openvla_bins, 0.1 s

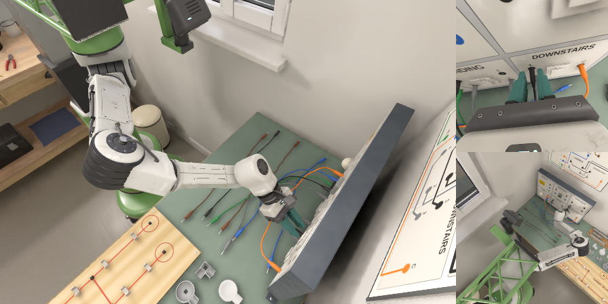R 200 223 672, 59 77 22, -65 62 -43, 23. Base. Camera 1691, -2 -58 -81

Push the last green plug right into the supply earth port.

118 117 125 128 129 129 70 128 128 128
